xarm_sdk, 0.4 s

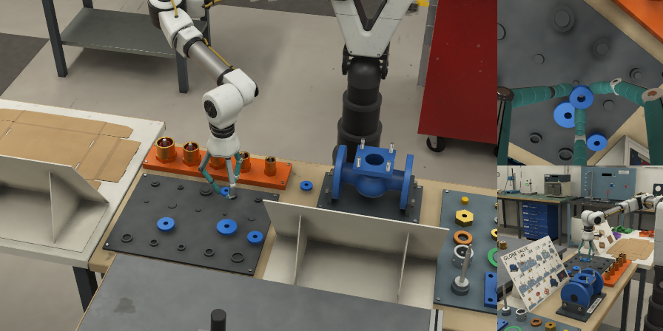R 519 -307 74, 1 0 -100, -8 100 0, 24, tips 0 -17 197, 16 10 199, -17 10 199. Base. Camera 1965 137 1445, -74 -19 -65, -24 97 -2
arm.set_servo_cartesian([519.3, -307.4, 74.3, -179.7, 0.3, -175.4])
arm.set_gripper_position(117)
arm.move_thumb(0.0, -16.6, 197.5)
arm.move_index(16.1, 10.1, 198.8)
arm.move_middle(-16.9, 9.9, 198.7)
base.move(0.0, 0.0, 0.0)

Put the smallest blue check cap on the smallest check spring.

arm.set_servo_cartesian([432.9, -247.6, 93.0, -180.1, -0.2, -175.4])
arm.set_gripper_position(44)
arm.move_thumb(0.0, 6.1, 188.8)
arm.move_index(-16.8, -8.2, 182.8)
arm.move_middle(16.9, -8.4, 182.7)
base.move(-0.1, 0.0, 0.0)
